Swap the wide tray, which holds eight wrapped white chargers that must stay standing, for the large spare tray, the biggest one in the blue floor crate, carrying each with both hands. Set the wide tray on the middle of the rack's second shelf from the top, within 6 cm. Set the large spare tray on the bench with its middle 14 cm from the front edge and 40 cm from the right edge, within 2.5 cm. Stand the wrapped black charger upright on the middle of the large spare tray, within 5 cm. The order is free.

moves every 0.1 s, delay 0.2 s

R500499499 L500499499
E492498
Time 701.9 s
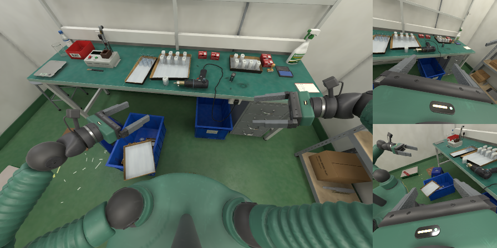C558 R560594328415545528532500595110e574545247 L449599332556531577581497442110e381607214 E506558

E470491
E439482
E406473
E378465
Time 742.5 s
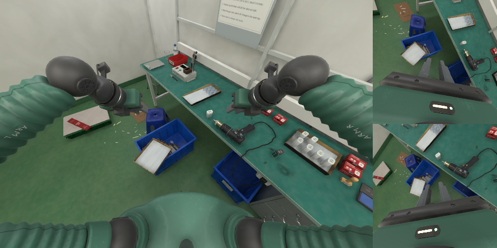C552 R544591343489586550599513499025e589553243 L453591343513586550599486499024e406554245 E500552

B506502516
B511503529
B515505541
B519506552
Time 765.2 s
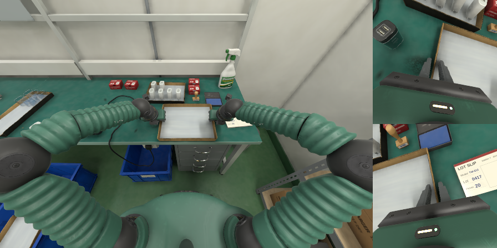C552 R537641373493586551600508500023e580556275 L460641373508587549600491500023e420553275 E500552

hold
R500495497 L499495497
R501490494 L499491494
R502483490 L499483490
R503478487 L499476488500501500504
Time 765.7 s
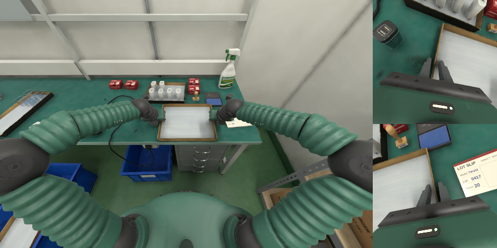C552 R537641373493586551600509500023e580556274 L460641372508587549600491500023e420553274 E500552

R507472485 L497469488500503501500
R511469486 L495465490500505501510
R514471488 L489466495500509502500
R515476491 L480472500500511502509
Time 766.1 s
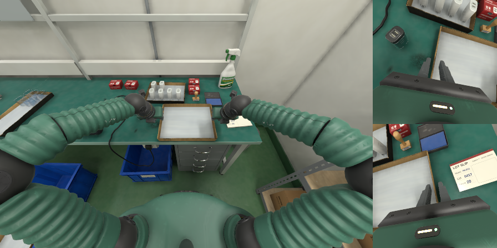C552 R538633368493586551600508500023e581553267 L459632368509587549600491498027e419551268 E500552

R513482495 L468482505501513502500
R510485496 L459489507501514502509
R508487497 L453494508501515503500e466524502
R508489497 L452497508501515503500e469525504
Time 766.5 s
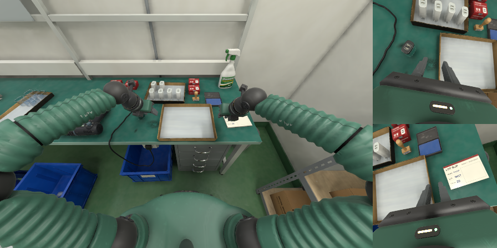C552 R544623364493586551600509500023e584553261 L451621368513587548598494483046e410554264 E500552

R507491497 L456498508501513502500e474524505
R506491497 L462498507501511502500
R505493498 L473498504501508502500
L483498502501505502500
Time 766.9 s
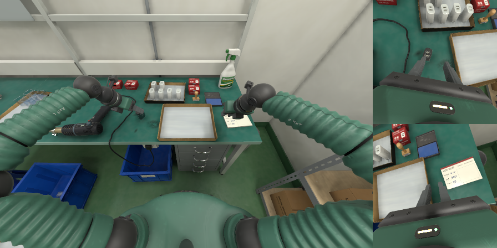C552 R548618363493586551600508500023e587554258 L430619372521586546592498461055e397564265 E500552

R502498498 L492498501
L498499500500501501500
hold
hold
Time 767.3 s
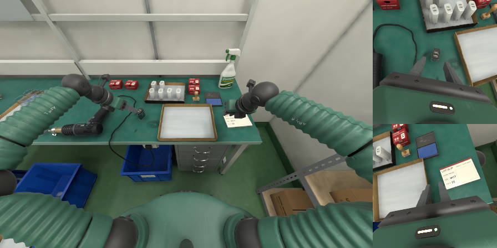C552 R549617363493586551600508500023e587554257 L423619373523586545589500455055e393569266 E500552

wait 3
L501497499
hold
hold
L501498499
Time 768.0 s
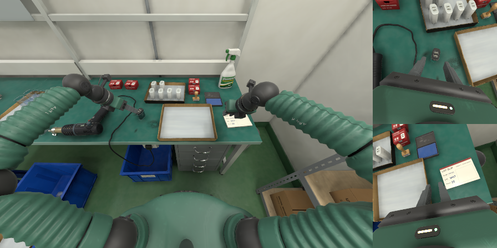C552 R549617363493586551600508500023e587554257 L424619373522587545589500455055e393569267 E500552

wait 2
L501502501
L503507503
L505515507500501500500
L507520510500502500500
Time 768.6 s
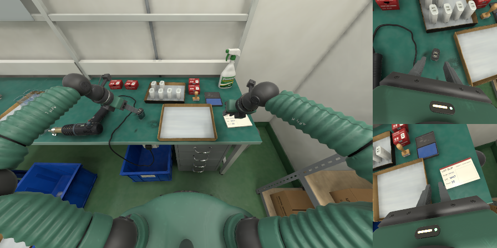C552 R549617363493586551600508500023e587554257 L424619373522587545589500455055e393569267 E500552

L508524513500502500500
L508525513
L507522511500501500500
L506519509
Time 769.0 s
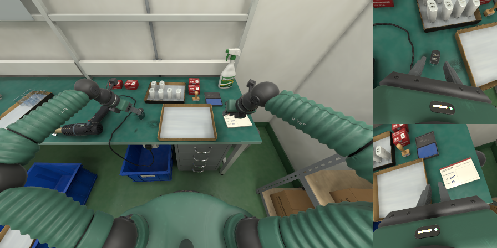C552 R549617363493586551600508500023e587554257 L426628378524587544588500453055e392572272 E500552

L505515508
L504512506501500500500
L503507504
L502503502
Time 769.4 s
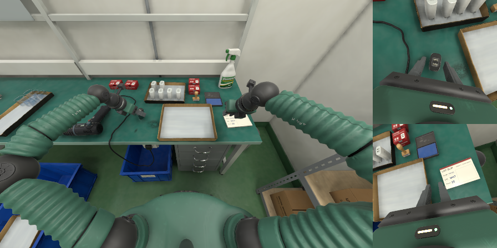C552 R549617363493586551600508500023e587554257 L429636382524587543588500452055e392576277 E500552

L501500500
hold
L500499499
L500498500500500500460
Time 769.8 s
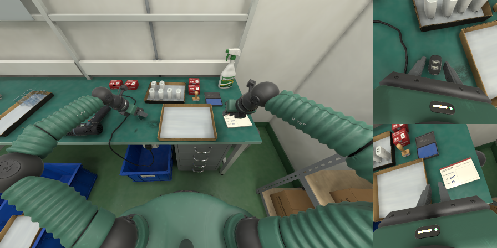C552 R549617363493586551600508500023e587554257 L430640384524587544588500452055e392577279 E500552

L500498500500500500460
L500498499500500500460
L501499499500500500460
L501499499
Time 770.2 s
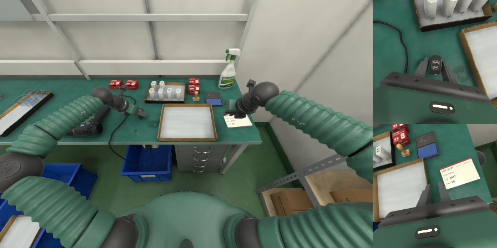C552 R549617363493586551600508500023e587554257 L430640384524587544588500452039e392577279 E500552

hold
L501498499
L501495499
L500489499
L500481499
L500474499
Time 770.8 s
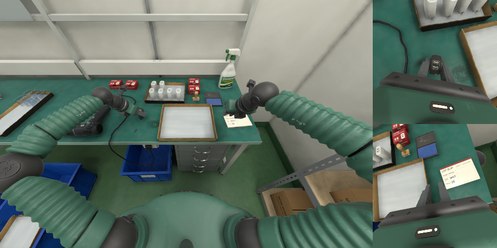C552 R549617363493586551600508500023e587554257 L430639384524587544588500452030e392577279 E500552

L500472499
L501473500
L501478499
L501485499
